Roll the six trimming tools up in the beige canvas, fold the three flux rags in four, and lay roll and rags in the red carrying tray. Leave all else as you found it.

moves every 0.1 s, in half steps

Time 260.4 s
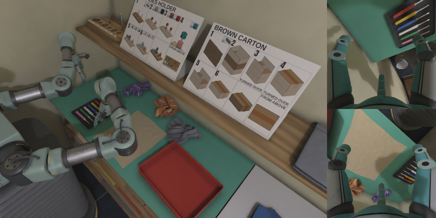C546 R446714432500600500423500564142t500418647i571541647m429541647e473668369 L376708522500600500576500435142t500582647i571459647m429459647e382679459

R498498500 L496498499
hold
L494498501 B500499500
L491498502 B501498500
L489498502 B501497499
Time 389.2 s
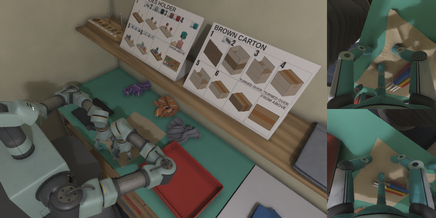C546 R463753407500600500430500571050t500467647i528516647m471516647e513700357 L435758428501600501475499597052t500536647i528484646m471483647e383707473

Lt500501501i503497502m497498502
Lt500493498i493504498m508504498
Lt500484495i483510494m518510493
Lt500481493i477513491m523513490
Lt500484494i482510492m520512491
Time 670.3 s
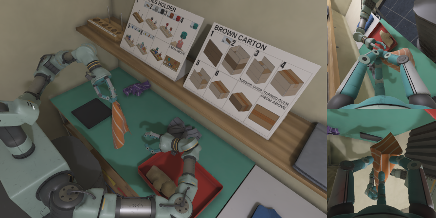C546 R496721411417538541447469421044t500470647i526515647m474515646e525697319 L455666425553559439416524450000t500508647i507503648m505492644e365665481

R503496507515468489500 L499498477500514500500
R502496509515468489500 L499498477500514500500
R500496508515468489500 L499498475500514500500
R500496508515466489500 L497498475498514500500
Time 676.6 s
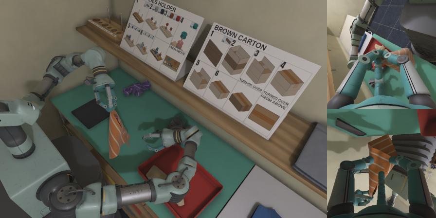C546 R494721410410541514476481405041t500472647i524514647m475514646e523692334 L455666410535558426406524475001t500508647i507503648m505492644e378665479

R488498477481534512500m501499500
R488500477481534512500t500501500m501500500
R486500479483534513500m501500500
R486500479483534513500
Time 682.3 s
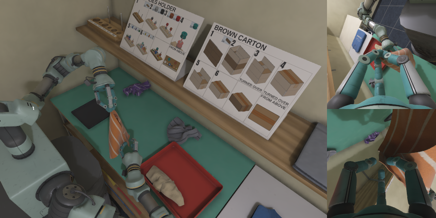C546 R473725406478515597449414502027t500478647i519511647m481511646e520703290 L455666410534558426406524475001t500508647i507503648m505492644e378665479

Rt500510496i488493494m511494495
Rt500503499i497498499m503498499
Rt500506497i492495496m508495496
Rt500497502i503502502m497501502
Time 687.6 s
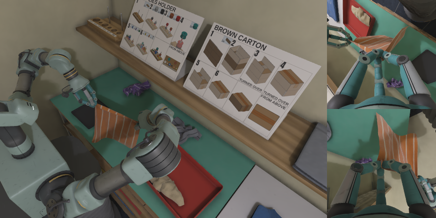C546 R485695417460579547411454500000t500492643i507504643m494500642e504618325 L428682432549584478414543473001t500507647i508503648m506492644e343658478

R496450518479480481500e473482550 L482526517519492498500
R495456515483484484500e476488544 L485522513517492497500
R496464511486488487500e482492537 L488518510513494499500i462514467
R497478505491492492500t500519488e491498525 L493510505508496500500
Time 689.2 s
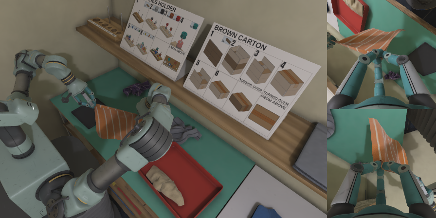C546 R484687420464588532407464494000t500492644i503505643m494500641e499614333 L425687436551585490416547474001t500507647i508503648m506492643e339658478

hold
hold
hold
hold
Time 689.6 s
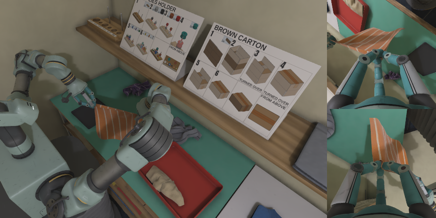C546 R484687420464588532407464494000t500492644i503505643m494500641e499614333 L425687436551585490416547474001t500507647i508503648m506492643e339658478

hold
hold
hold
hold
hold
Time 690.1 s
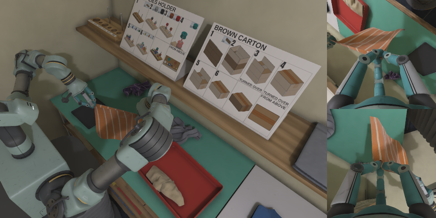C546 R484687420464588532407464494000t500492644i503505643m494500641e499614333 L425687436551585490416547474001t500507647i508503648m506492643e339658478

hold
hold
hold
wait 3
R501506496 L499506496
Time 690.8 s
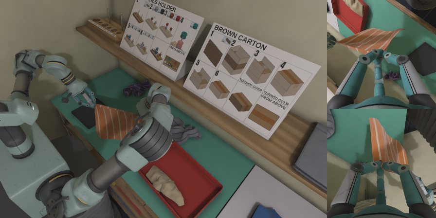C546 R484687420464588532407464494000t500492644i503505643m494500641e499614333 L425687436551585490416547474001t500507647i508503648m506492643e339658478

R500516498e515518505 L498516498
R500532498e525530507 L500532498
R500542500e533540509 L502542500
R499546504e534544511 L504546503
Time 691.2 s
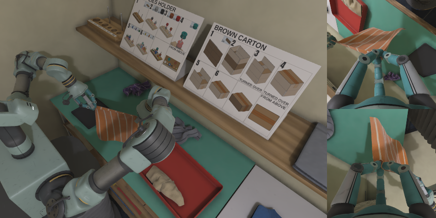C546 R484691420464588532407464494000t500492644i503505642m494500641e502618334 L426691436551585490416548474001t500507647i508503648m506492643e339660478

R501544506502500500500e536548512 L503544507
R501542515506500499500e536552512 L503542515
R504540521510502500500e539556510 L506540522
R506538530514502501500e537558510 L508538530
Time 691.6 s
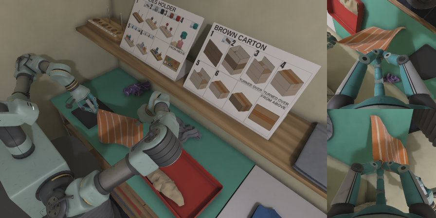C546 R485699422464587534407464493000t500492644i503505642m494500641e508625335 L426699438551585490416547474001t500507647i508503648m506492643e337665478

R509536535518504502500e532552513 L511534535
R509534535518504500500e523546515 L511534537
R509534535516504499500e519540518 L511534537
R509534535515502499500e514538521 L509534537502498500500
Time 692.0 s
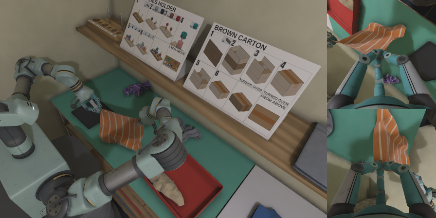C546 R486705429465583542407465492000t500492644i503505643m494500641e512632337 L428705444551585490416547474001t500507647i508503648m506492643e336669478

R509532535514502501500 L509532537502496500500
R509532535512502500500 L509530537502494500500
R509532535512502500500 L511530537500494500500
R509532537513502499500 L510530539500494500500
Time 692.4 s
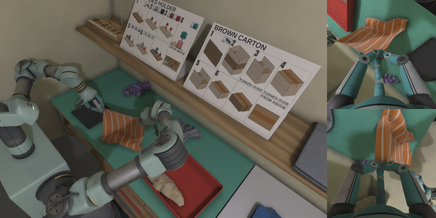C546 R488710434465581548407465491000t500492644i503505643m494500641e514638340 L430710450551585492416547472001t500507647i508503648m506492643e334672478

R511532537513504499500 L510532539500494500500
R509532535513504499500 L509530537
R509532535512502500500 L509532537
R509532535510502500500 L509530535
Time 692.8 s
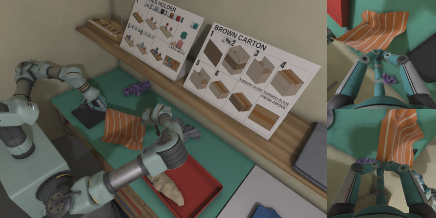C546 R490716441466577554406466490000t500492644i503505643m494500641e515643344 L432716457551585493417547470001t500507647i508503648m506492643e334675478

R509532535510502500500 L509532537
R509532535510502500500 L509532535
R510534533511502498500 L509532537
R510534533511502498500 L509532535
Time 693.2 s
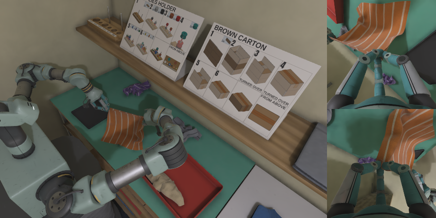C546 R491722448467574558406467489000t500492644i503505643m494500641e516650348 L433722464551586493417547470001t500507647i508503648m506492643e334678478

R510534533511502498500 L509532535
R509534535510504500500 L509534535e505508503
R510534533508504500500 L510532533e507492504
R509528526506502499500e498532520 L508528528e510478502
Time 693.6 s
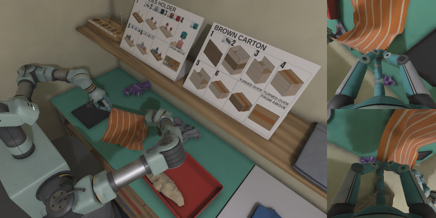C546 R493728454468571563406468488000t500492644i503505643m494500641e516657352 L435728470551586493417547470001t500507647i508503648m506492643e334679478

R506520520506502499500e500534518 L506520522e510470502
R504512511 L503512513e510476502
hold
hold
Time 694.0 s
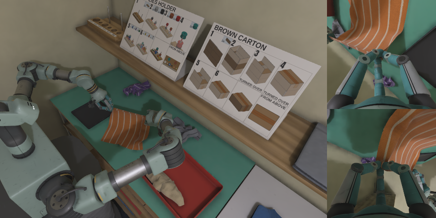C546 R494731457469570565406468488000t500492644i503505643m494500641e516661354 L436731473551585493417547470001t500507647i508503648m506492643e335675479

hold
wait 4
R501498494 L501496496
hold
hold
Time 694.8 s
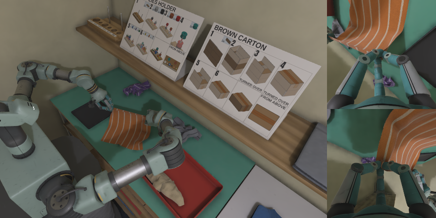C546 R494731457469570565406468488000t500492644i503505643m494500641e516661354 L436731473551586493417547470001t500507647i508503648m506492643e335675479

hold
R499496496
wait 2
R500492498502500498500 L500494498
R502488500506500499500 L500492498
R501482504511502498500 L500488500
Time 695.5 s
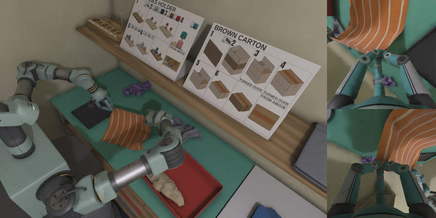C546 R494730457469569565406469488000t500492644i503505643m494500641e516661353 L436730473551585493417547470001t500507647i508503648m506492643e335674479

R501476506513502499500 L500488500e504486501
R503474507515502499500 L500486502e502478500
R503472507515502499500 L500486502e508472500
R503472507515504499500 L500486500e508472500
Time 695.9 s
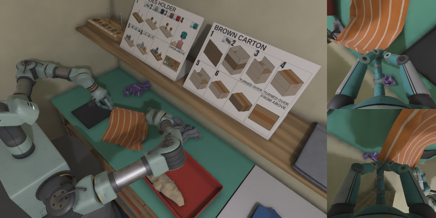C546 R495727459470564571405471487000t500492644i503505643m494500641e517660352 L436729474552585493417547470001t500507647i508503648m506492643e335672479

R502472509515504499500 L500486500e508474500
R503474507512504500500 L500486500e508476500
R501480504510502500500 L500488500e504482501
Le506490501
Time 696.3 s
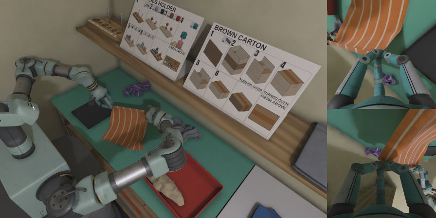C546 R495723460472559575405472487000t500492644i503505643m494500641e517660351 L436727474551585493417547470001t500507647i508503648m506492643e336668478

hold
hold
hold
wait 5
R498500491498500500500 L497498493
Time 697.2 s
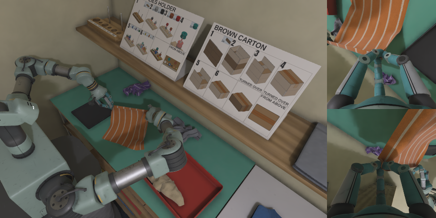C546 R495722461472558576405472487000t500492644i503505643m494500641e518660350 L436727474551585493417547470001t500507647i508503648m506492643e336667478

R497504485492498500500 L497498487
R493510476485496501500 L494498478
R490516467481496502500 L492498470
R489520463479496502500 L491500465
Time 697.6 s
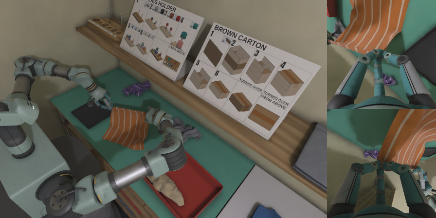C546 R494725457470564571405470487000t500492644i503505643m494500641e517658350 L435727471551586493417547470001t500507647i508503648m506492643e335667478

R488522461479496502500 L489500463
R488520461482496500500 L489504463500498498500
R488520459482496500500 L488506461498496498500
R488520459484496501500 L488512459497492495500
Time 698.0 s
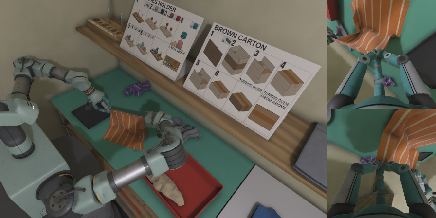C546 R492729451469571563406469488000t500492644i503505643m494500641e517656350 L434728465552585493418548468001t500507647i508503648m506492643e334668478

R488518459483496503500 L486516458497490495500
R488518459485496501500 L487520456495488495500
R486518458487498501500 L486524458495490495500
R488520459492498500500 L486526458497492495500
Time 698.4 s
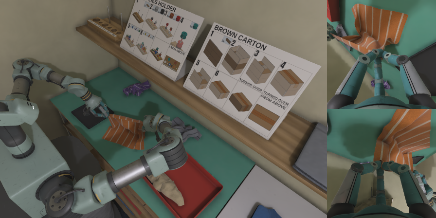C546 R490732444467576557406467489000t500492644i503505643m494500641e517654349 L431732459555583495422549462001t500507647i508503648m506492643e332671477

R488524461 L488526461499494496500
R489526463 L490526461t500473481
R489528463 L492528461
R491528463 L491530463
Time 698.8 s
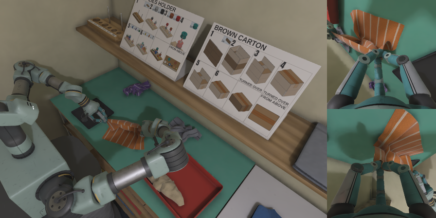C546 R488737439467576556406467489000t500492644i503505643m494500641e517654347 L430737453556582496423550461001t500507647i508503648m506492643e331674477

R491530463 L491530465
R493532466 L491532465
R492534468 L490534467e515516505
R492536470 L492534470
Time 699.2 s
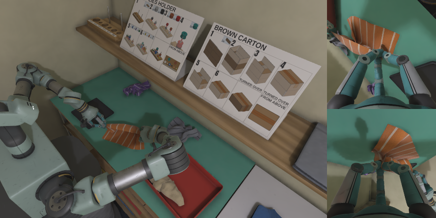C546 R487743434467576556406467489000t500492644i503505643m494500641e518655345 L428743448556583495423550461001t500507647i508503648m506492643e333677478

R494536472 L494536472
R493538474 L493536474
R493536476 L493538476
R494534480 L494532480
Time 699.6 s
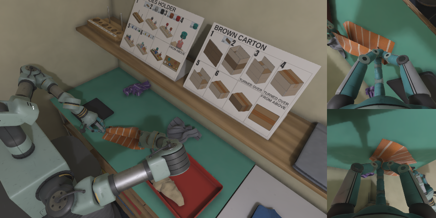C546 R486749430467576556406467489000t500492644i503505643m494500641e519657345 L428749444556583495423550461001t500507647i508503648m506492643e334680478

R495526485 L495526485
hold
hold
L499500496
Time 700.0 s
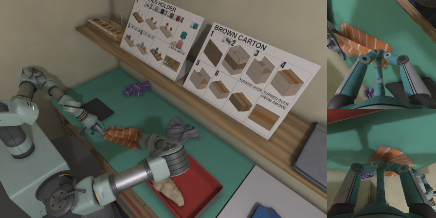C546 R486752429467576555406467489000t500492644i503505643m494500641e519659346 L427752443556583495423550461001t500507647i508503648m506492643e335683479

hold
R498498498
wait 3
R499498496501496496500 L498498498502502500500
R499498494502490492500 L499498496504506501500
R497498493503482486500 L497498493506512499500
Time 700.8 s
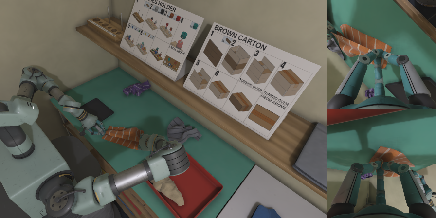C546 R486752428467577555406469486000t500492644i503505643m494500641e519659346 L427752443556583495422551463001t500507647i508503648m506492643e335683479

R498498491504476482500 L496500491508516500500
R498498491506472481500 L496500489511518498500
R498500489506470479500 L496502489513520499500
R498500489506470479500 L496502489513522499500
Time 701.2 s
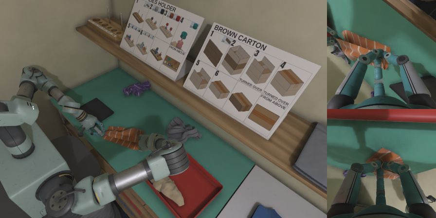C546 R486753427467579552406480471000t500492644i503505643m494499641e519658346 L427752442556583494419553474001t500507647i508503648m506492643e336683479

R498502491506470479500 L496504489513522499500
R498504491508470479500 L496504491513524499500
R498504491508468479500 L498504491513524499500
R496506491508468479500 L498504491513524499500
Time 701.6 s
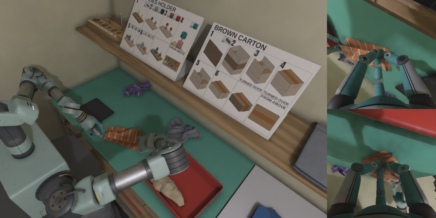C546 R485754426468581549411492455000t500492644i503505643m494499641e519658347 L426753440556582493417555489001t500507647i508503648m506492643e336682479

R498506491508468479500t500520487 L498506491513524499500
R496508491508470481500 L497508493515526499500
R498510491508470481500 L497512493515526499500m519523476
R498510491507474485500 L499510494513524499500
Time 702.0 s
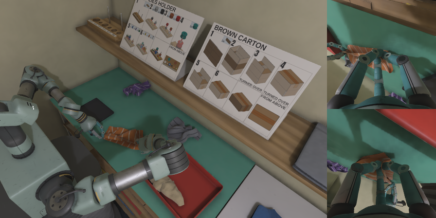C546 R485755425468582548420504440000t500492644i503506643m494499641e519659347 L426755439556583491417556505001t500507647i508503648m507492643e337682479

R497508493507478487500m524490482 L499508496511520498500
L499504496
hold
hold
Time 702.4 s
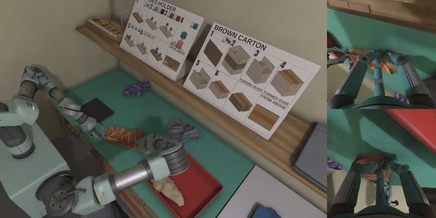C546 R485756425468582547425509434000t500492644i502506642m493499642e519660347 L426756439556583490418556512001t500507647i508503648m507492643e337682479

hold
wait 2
R498496498m524490482 L500494498m520522476
R498492498t500516490i484487486m519493487 L500492498t500477485i467512474m516519481
R498490498t500502497i499496497m504501498 L498490498t500494494i486501489m500510494
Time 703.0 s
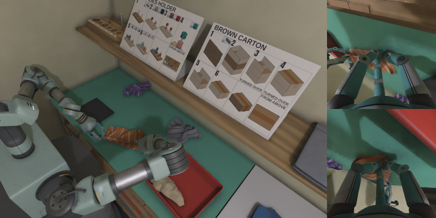C546 R485756425468582547425509434000t500492644i502505642m493499642e519660347 L426756439556583490418556512002t500507647i508503648m507491643e337682479

R499488496t500490502i513504503m491509504 L498488498t500511499i506489497m481498502
Rt500487502i516505504m487511505 Lt500513500i511487499m476496504
Ri516505504m487512505 Lt500511501i513487500m474498504
R498496498t500495501i508503502m494506502 Li508491501m484499502
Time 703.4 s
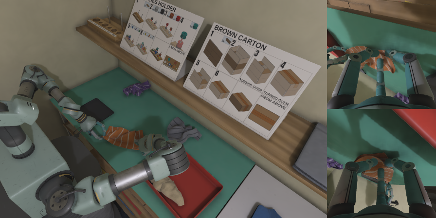C546 R485755424468582547425509434023t500480646i516510646m483508646e519659346 L426755439556583490418556512021t500519646i517492646m485489646e337681479

Ri502501501m499502501 Li502497501m495500501
Rm501500500 Lm501501500
hold
Li499501500
Lm501500500
Lm501500500
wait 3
R496498497
hold
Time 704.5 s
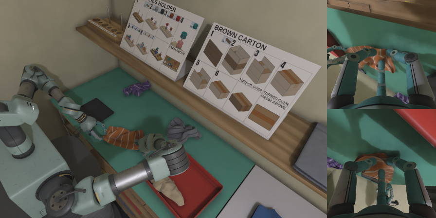C546 R485755425468582547425509434027t500478646i519511647m481511647e519659346 L426755439556583490418556512026t500521647i518489647m481490646e337681479

hold
R498498498
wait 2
R501494496 L498494500499500504500
R502488492m499500500e507510485 L498488502497500505500t500501500i501500500m499499500
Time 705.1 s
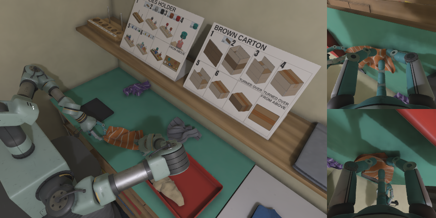C546 R485755425468582547425509434027t500478646i519511647m481511647e519659346 L426755439555583490418556512026t500521647i518489647m482490646e337681479

R504480489e511510476 L495482503494498511500e512468502
R505476485t500499500i501501500m499501500e512508470 L493476505491494512500t500502500i501499500e512462502
R508472483e513506468 L493474505489492514500t500501500
R508472483e510504469 L492472507488492516500t500501500i501499500
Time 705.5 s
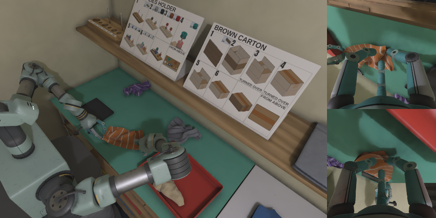C546 R486752423468582547425509434029t500478646i519511647m481511647e521659342 L425752440550586488415551508029t500523647i519489647m481489646e338676479

R507472485t500499500e510506469 L491472506487490516500m499500500
R507474487i501500500m499500500e510508473 L491472506485490513500t500501500m499499500
R508474489 L490472508485488513500
R508474489 L492470509485486511500
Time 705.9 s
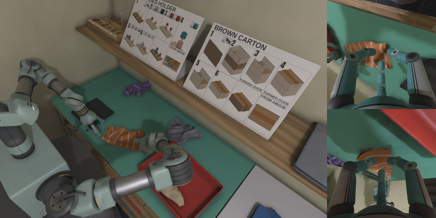C546 R488748421468582547425509434030t500477646i520511647m480511647e522659337 L423748442544588483410544499030t500523647i520488647m480488646e338671479

R508474489 L492470511485484511500
R508474489t500499500i501501500m499501500 L493472513483480511500i501500500m499500500
R508476491 L493472515483478511500
R508476491 L495472515483476511500
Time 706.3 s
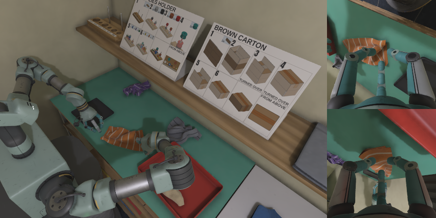C546 R489744420468582547425509434032t500476647i521512647m479512647e523658334 L422744444540589480409538486031t500524647i521488647m479488647e335668478

R508476491 L495472515483474511500
R508476491t500499500 L496472518483474511500t500501500i501499500
R508478491 L496472520484472509500
R508478491 L498472520484470509500
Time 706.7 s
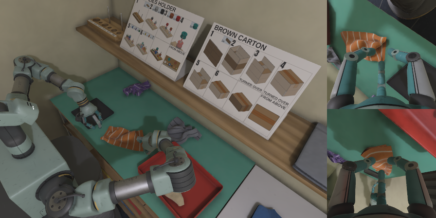C546 R491741419468582547425509434033t500475647i521512647m479512647e523656331 L421739447538590477410530470033t500524647i521488647m479488647e333666478

R508478491 L496474520482466508500
R506478493i501501500m499501500 L497472522482464508500t500501500m499499500
R505480495 L497472522482462508500
R505480495 L499472524482460508500
